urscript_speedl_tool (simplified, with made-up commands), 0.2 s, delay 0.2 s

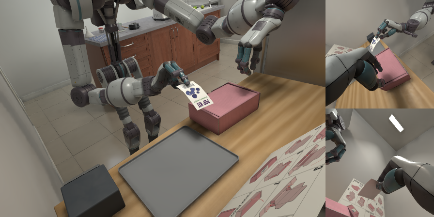R 34 307 619, 51 14 -85, 7 -99 -12, 0, tips 22 51 153, 25 66 155, 9 55 79. L 283 314 708, -1 100 0, 81 1 59, 27, tips 21 -34 153, 30 -82 154, 6 -82 155. Base. Camera 1363, -7 54 84, 99 14 0

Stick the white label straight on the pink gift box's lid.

right: speedl(in_tool([0.221, -0.035, -0.008, -0.01, 0.01, 0.00]), a=5)
right: rq_move(255)
right: set_thumb([0.000, 0.000, 0.000])
right: set_index([0.000, 0.000, 0.000])
right: set_middle([0.000, 0.000, 0.000])
left: speedl(in_tool([0.000, 0.000, 0.000, 0.00, 0.00, 0.00]), a=5)
left: rq_move(196)
left: set_thumb([0.000, 0.000, 0.000])
left: set_index([0.000, 0.000, 0.000])
left: set_middle([0.000, 0.000, 0.000])
set_base([0.000, 0.000, 0.00])
